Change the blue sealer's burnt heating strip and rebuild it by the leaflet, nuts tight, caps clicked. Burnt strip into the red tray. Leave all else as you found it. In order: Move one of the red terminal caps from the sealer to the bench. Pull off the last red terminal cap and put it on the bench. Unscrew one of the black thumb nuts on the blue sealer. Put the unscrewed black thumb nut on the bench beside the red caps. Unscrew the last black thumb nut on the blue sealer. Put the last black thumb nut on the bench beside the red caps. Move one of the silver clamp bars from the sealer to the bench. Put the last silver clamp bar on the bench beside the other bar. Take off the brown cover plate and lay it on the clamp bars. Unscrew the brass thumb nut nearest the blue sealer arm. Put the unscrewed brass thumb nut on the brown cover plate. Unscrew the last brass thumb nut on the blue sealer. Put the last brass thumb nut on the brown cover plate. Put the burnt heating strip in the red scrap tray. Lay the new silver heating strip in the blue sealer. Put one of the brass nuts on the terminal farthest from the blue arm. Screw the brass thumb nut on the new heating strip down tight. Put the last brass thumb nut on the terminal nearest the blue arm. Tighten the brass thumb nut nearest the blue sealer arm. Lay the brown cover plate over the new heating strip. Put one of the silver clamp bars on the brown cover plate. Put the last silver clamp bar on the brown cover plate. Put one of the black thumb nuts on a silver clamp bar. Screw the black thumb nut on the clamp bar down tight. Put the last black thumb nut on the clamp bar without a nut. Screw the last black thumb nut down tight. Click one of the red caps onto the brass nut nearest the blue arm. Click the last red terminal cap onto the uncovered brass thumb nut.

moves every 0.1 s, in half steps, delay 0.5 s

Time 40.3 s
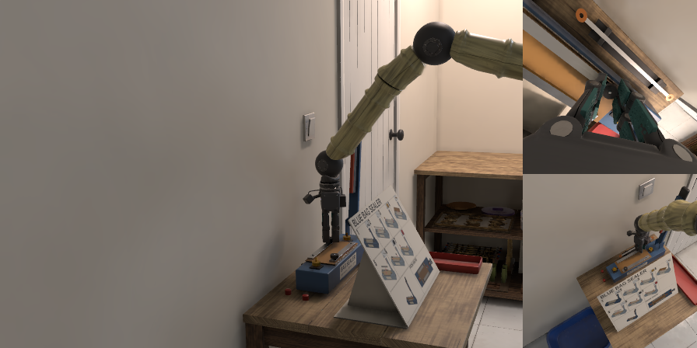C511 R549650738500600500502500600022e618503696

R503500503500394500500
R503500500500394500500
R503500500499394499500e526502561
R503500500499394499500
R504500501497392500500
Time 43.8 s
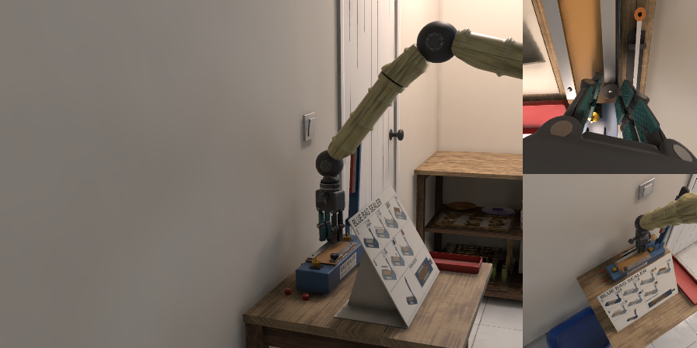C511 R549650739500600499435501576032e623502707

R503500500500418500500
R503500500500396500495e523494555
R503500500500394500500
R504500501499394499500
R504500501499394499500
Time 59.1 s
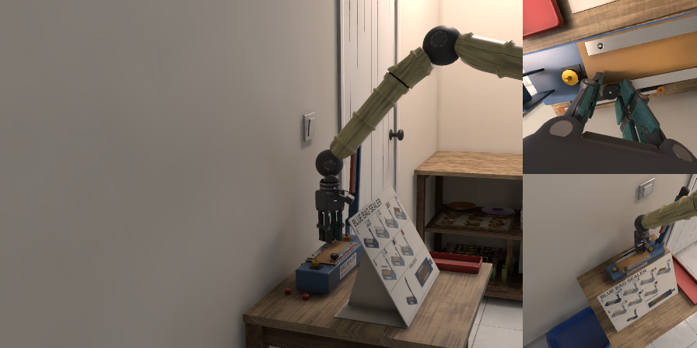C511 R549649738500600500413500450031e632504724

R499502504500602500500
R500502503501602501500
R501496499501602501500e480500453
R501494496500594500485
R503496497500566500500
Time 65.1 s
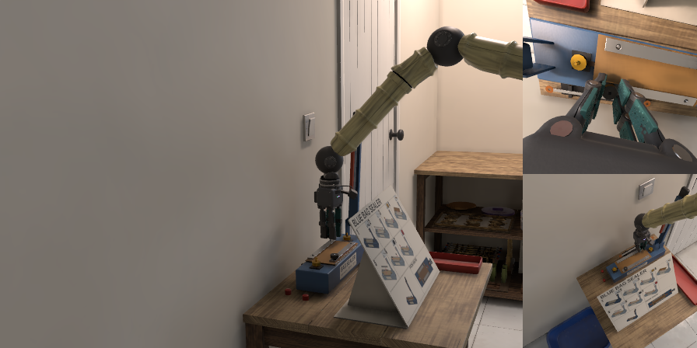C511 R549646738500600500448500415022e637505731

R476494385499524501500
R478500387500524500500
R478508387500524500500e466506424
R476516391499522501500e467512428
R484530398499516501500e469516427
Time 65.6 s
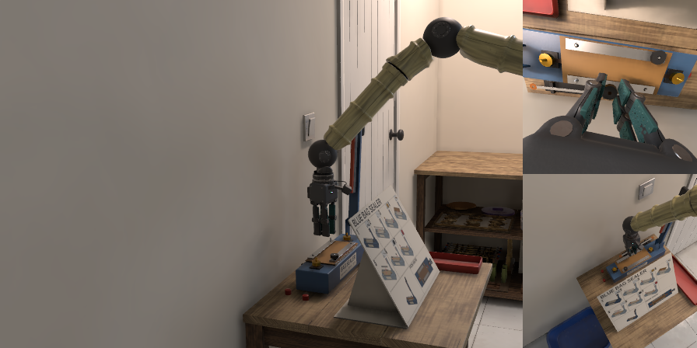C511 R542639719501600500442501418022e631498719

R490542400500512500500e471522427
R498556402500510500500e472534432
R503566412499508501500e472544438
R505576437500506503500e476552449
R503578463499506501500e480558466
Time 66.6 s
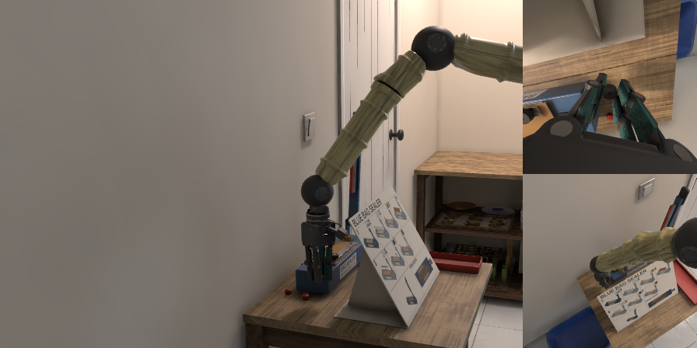C511 R535657663501600501420501441022e613508678

hold
hold
hold
R503500500501500501512
hold
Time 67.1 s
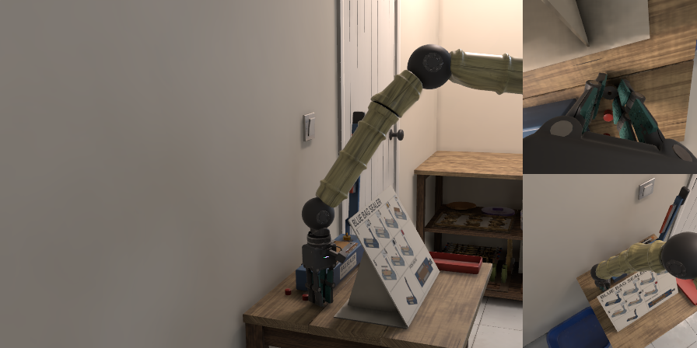C511 R535669660501600500418501442022e610519675

R501500499500500500500
hold
hold
hold
hold
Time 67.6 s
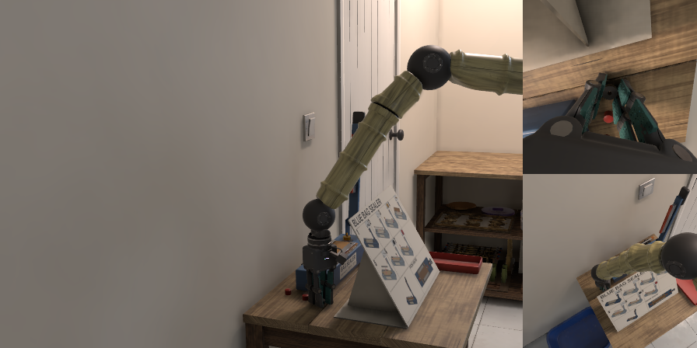C511 R535670660500600501418500442027e610519675

hold
R500500500
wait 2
R500498500
hold
R501496499
R501482499500506500500
R501464501500520500500
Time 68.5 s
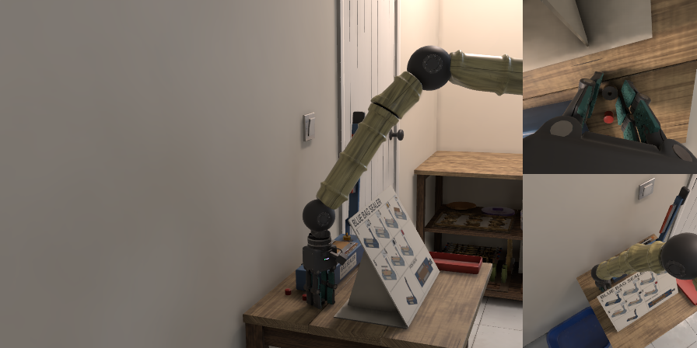C511 R535670660500600500418500442034e610519675

R512444508500552500500
R521430516500584500500
R529428531500596500500
R534436546500600500500e521426489
R535446560501600499500e519438493
R531456573501600499500e517450496
R528468581501600499500e513466501
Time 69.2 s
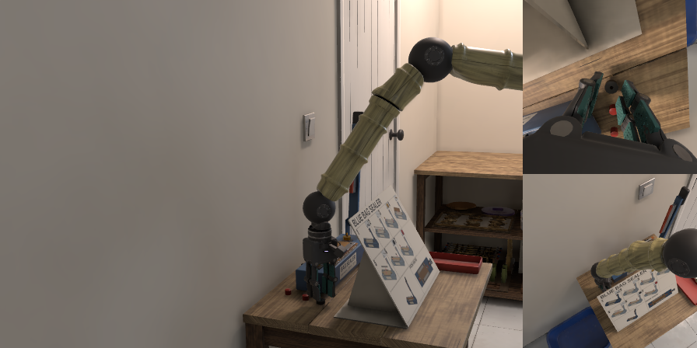C511 R536663661500600500408500460034e611511674

R522480581501598499500
R516490578501590499500
R506496569500576500500
R502502549500554500500
R502502531501532499500
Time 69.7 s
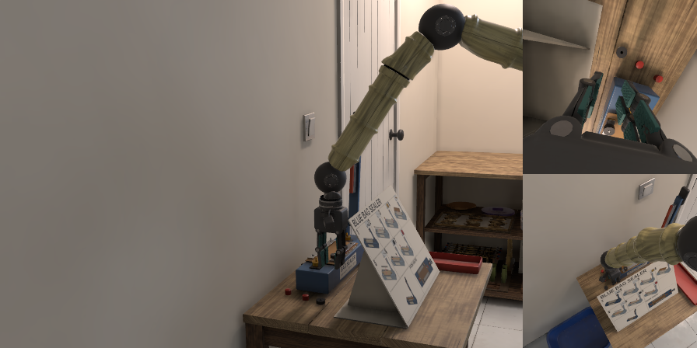C511 R545647676500600500415500552034e617492671

R501500514503514500500
R501500501501504501500
hold
hold
hold
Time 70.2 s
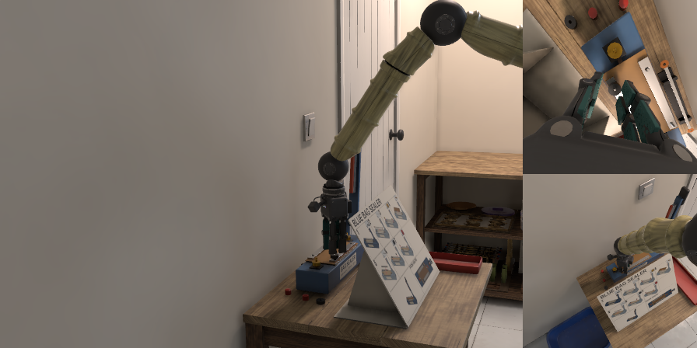C511 R548644695500600499476501597034e617491672

R500510500
R501520499
R501524499
R501522499
R501512499
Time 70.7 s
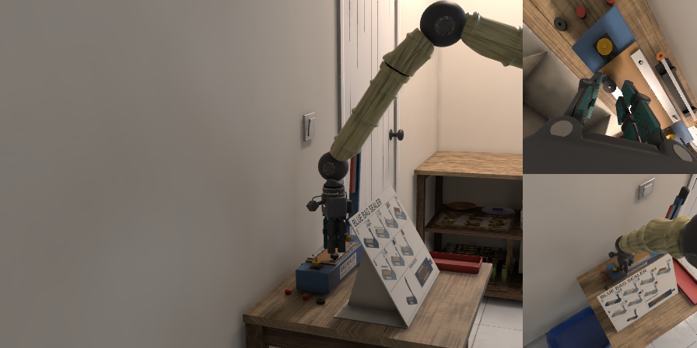C511 R548644697500600500483500598034e617491671

hold
hold
R501498499500500500482
hold
hold
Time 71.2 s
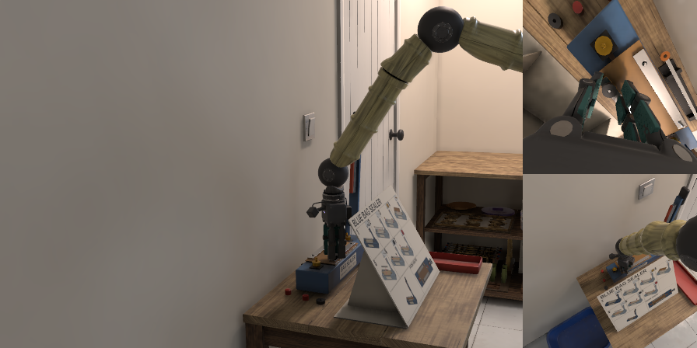C511 R548650697500600500482500598034e616495671

hold
hold
R501498499500502500495
hold
hold
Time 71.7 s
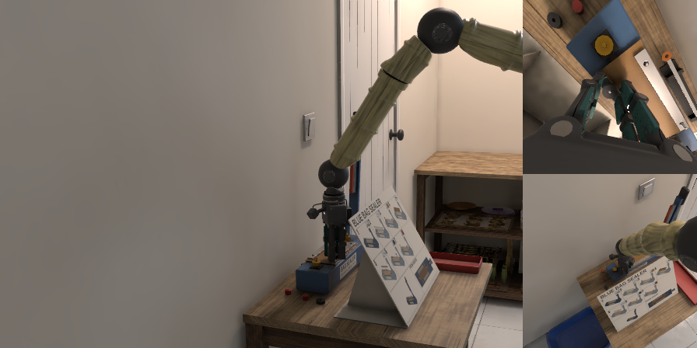C511 R549650697500600500482500598021e616495671

R501498499500456500500e506496529
R501498499500410500500
R503498500500394500500
R503500500499394499500e514498566
R503500500499396499500
R503500500499396499500
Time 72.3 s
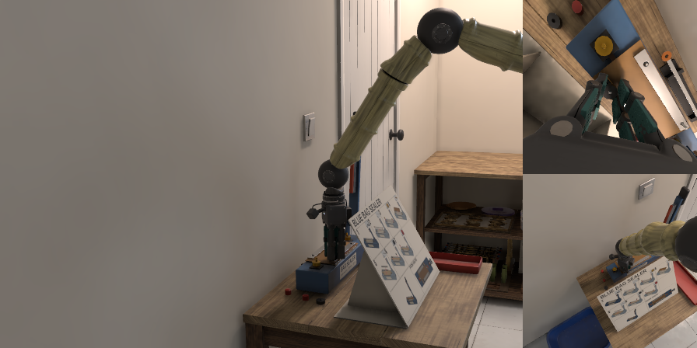C511 R548650697500600500483500599020e615495671

R504500498499394499500
R504500498499394499500e518510570
R504500498497396497500
R504500498497396497500
R504500498499394499500
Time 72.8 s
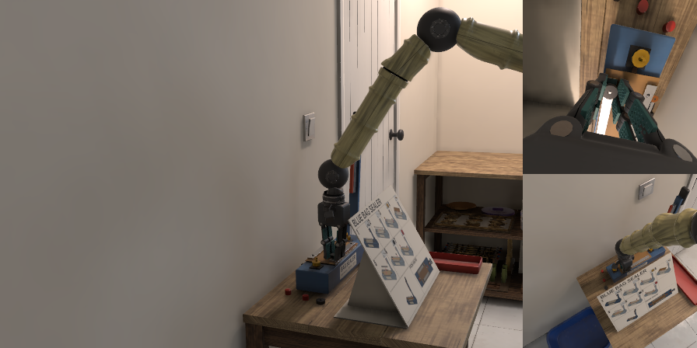C511 R548650697500600501410499544020e618495686

R506500500499394499500e519522563
R506500500499394499500
R506500500499396499500
R506500500499398499500e519530557
R506500500499396499500
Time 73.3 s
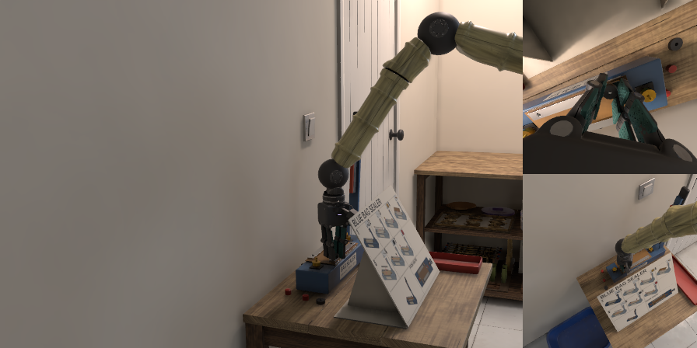C511 R548650697500600501415500447020e623497702

R506500500499394499500
R504500501500396497500e517534544
R504500501500396497500
R504500501499404499511
R504500501499442499500
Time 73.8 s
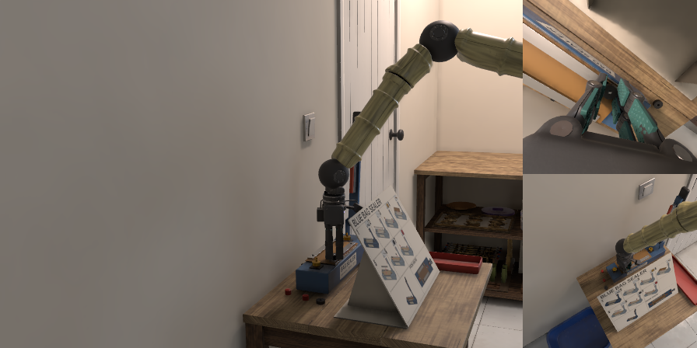C511 R548650697499600501500501400020e628503716

R504502501499494499500
R501500499500546500500
R500498497500584500500e490482478
R501496496500600500500
R501498499500602500500e484478464
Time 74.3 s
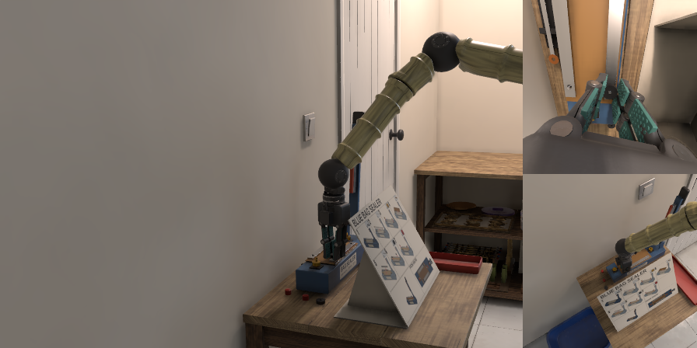C511 R548650697500600500584501445021e632510727

R501498499501600499500
R501498499501600499500e485476460
R500498497501602501500
R501498499501602501500
R501496499500602500500e483480453
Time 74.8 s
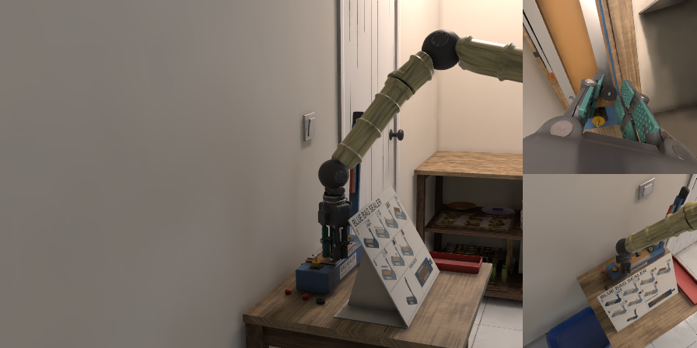C511 R549650697500600500550500413031e630507723

R501498499501602499500
R500498500501602499500e484484449
R499498499500600500500
R500498500501602501500
R501498499503602500500
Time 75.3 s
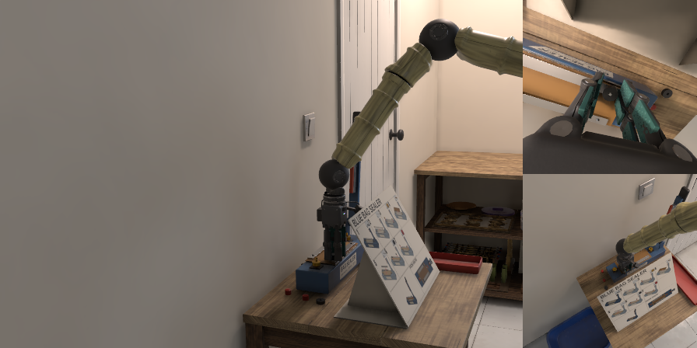C511 R549650697500600500456500410031e626500711

R500498497501600499500e485494447
R500498497500602500500
R501498501501602501500
R500498500501600501500
R500498497500600500500e488502447
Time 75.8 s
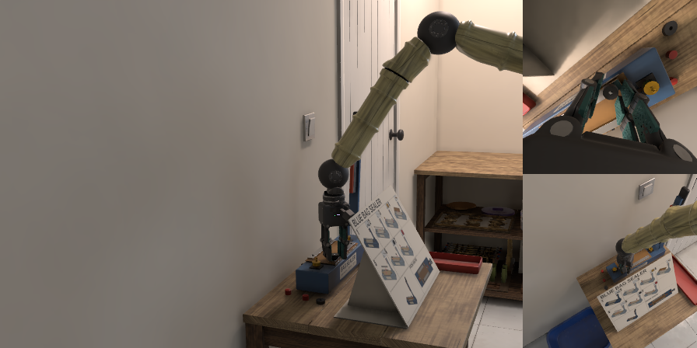C511 R548650697500600500401500487031e621496696

R501498499500594500485
R501498501500568500500
R500500500501530499500
R501500499501470499500e503500518
R501500499500418500500
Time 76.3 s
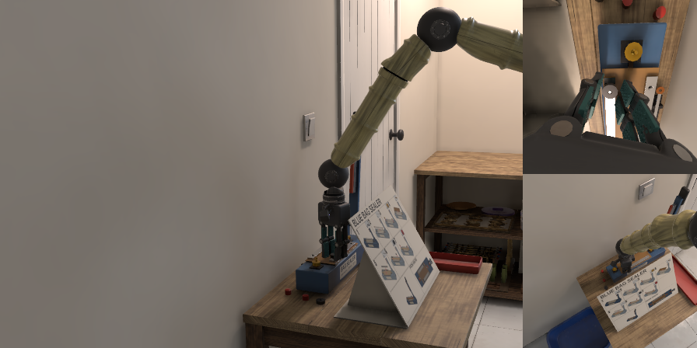C511 R548650697500600500435500576031e617494680

R503500500499396501500
R503500500499394501500
R503500500499394499500e515502564
R503500497499392499500
R504500498499396499500e517508566
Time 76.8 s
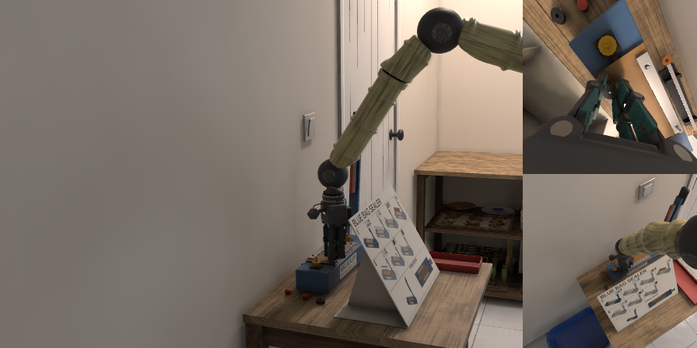C511 R548650697501600500469500595020e616495675

R504500498499396499500
R504500498499394499500
R504500498499394499500
R504500498497396497500e520522568
R506502500497394497500
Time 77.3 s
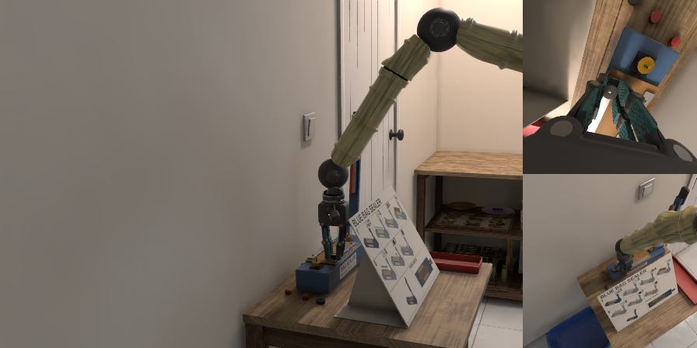C511 R548650697500600501403500525020e619495689

R506502500499394499500
R506502500499394499500e521528558
R506502500499394499500
R506502500499394499500
R506502500499394499500e519532548
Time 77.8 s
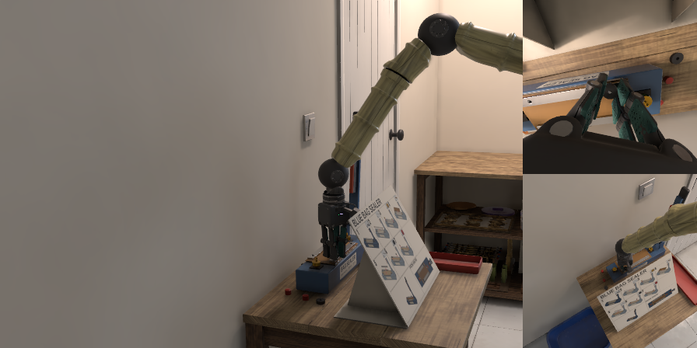C511 R548649697500600501427500432020e624498705

R506502500499394499500
R504502501499394499500
R504502501499402499500e518528537
R504502501499440499500
hold
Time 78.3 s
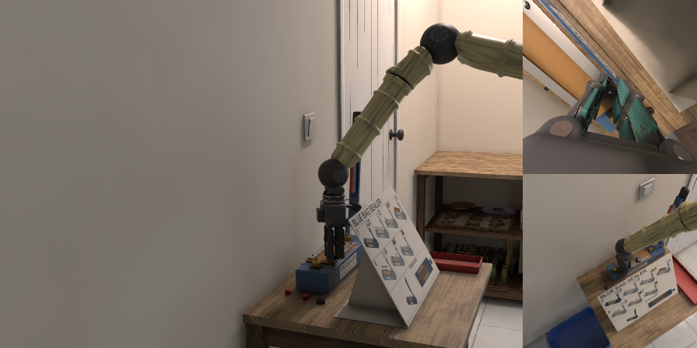C511 R548649697500600501520501402020e629504719

hold
hold
R501498499500500500500
hold
hold
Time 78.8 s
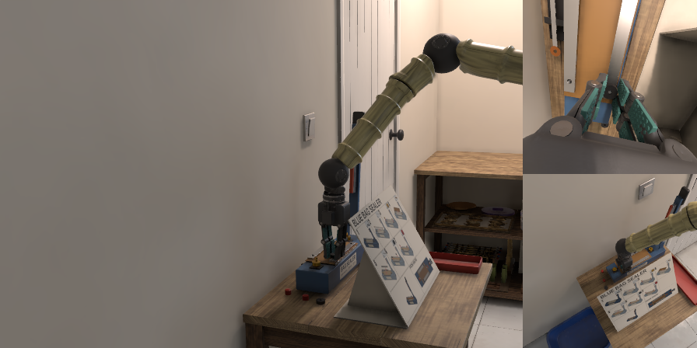C511 R548649697499600500587501451020e633511728

hold
R504500501500504500511
R506502502501514499500
R503500503501548499500
R500498497500584500500
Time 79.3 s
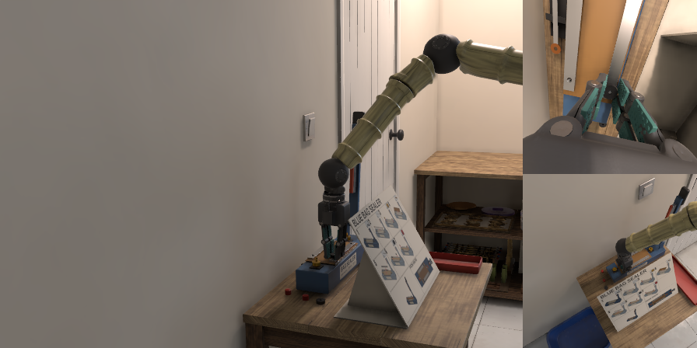C511 R548649697499600500588500453020e633511729

R500498497500598500500e488478471
R501496499500600500500
R501498499500602500500e486474464
R500498497503602500500
R501498499503600500500e482476454
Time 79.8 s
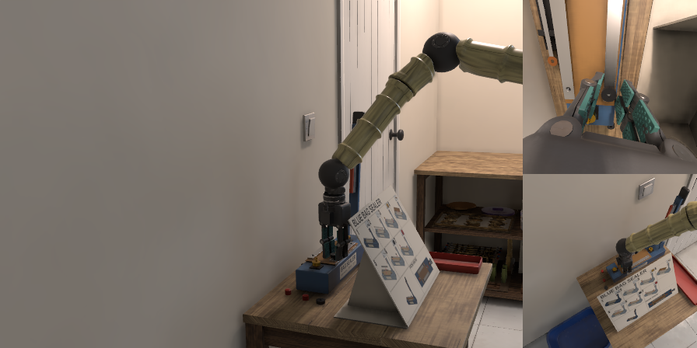C511 R549650698500600500572500431031e632510727

R500498497500600500500
R501498499500602500500
R500498500500602500500
R499498499500602500500e484482449
R501498499501602499500
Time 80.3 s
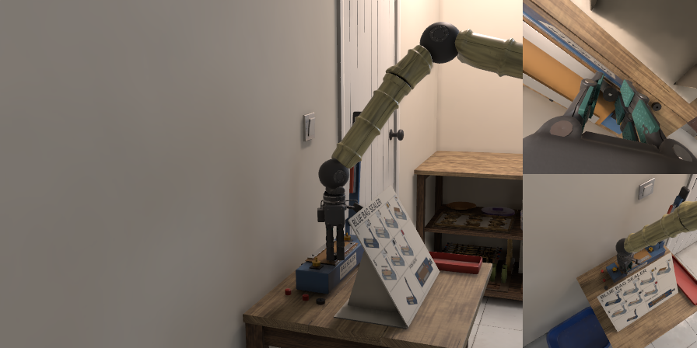C511 R549650697500600500484500401031e628503716

R501498499503600500500e484488446
R500498500503602500500
R501498499500600500500
R500498497500600500500
R500498500500600500500
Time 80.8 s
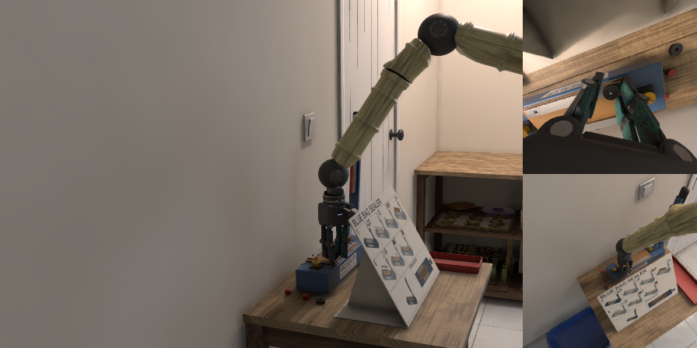C511 R548650697500600499409500459031e623497703

R500498500501600501500e487498446
R501498499503600500500
R501498499501596499485
R501498499500568500500
hold
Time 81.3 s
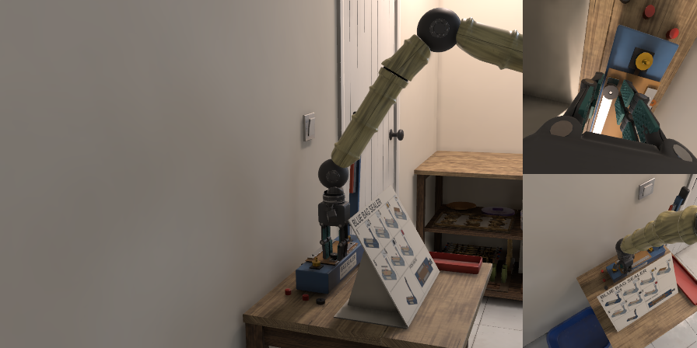C511 R548650697500600500416500554031e619495688

R501500501500468500500e506498524
R501500501500420500500
R503500500500400500500
R503500500500394500500
R503500500499394499500e515502567
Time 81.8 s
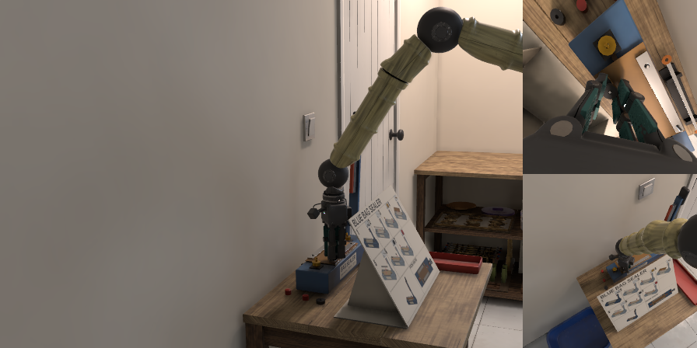C511 R548650697500600500479500598020e616495673

R503500500499394499500
R503500500499394499500
R504500498499394499500e518512567
R504500498499396499500
R506500500499396499500
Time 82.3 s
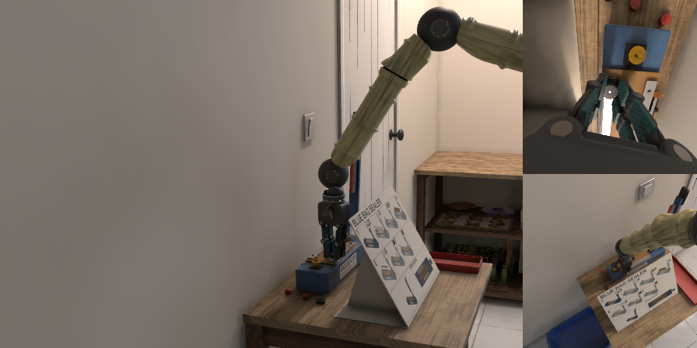C511 R548650697500600501415500553020e618494683

R506500500499394499500
R506500500499394499500e520524565
R506500500499396499500
R506500500499396499500
R506500500499394499500e519530554
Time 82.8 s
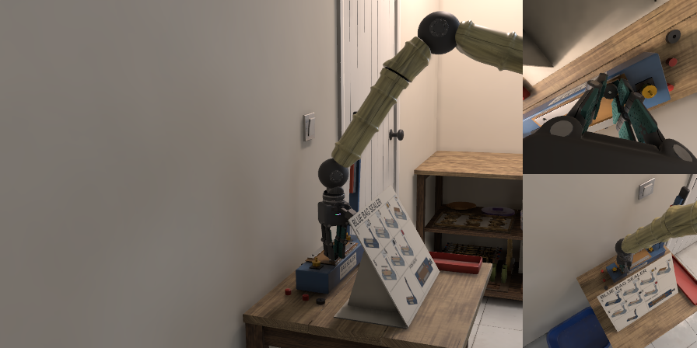C511 R548649697500600501410500456020e622496700

R506500500499394499500
R506500502499394499500e519532548
R506500502500396497500
R504502501500396497500e517532539
R504502501499402499500
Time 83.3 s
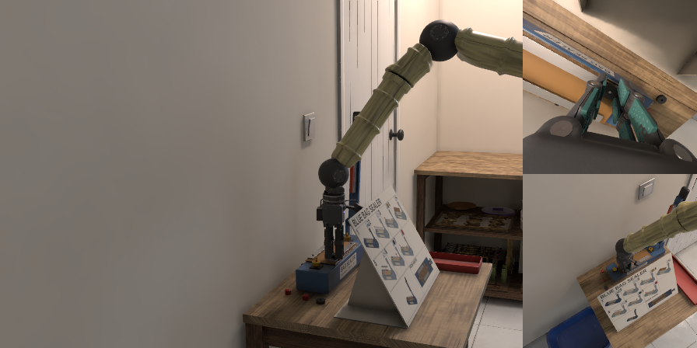C511 R548649697499600500489500401020e627502714

R504502501499440499500
R506502502500480500500
hold
hold
R501498499500500500500
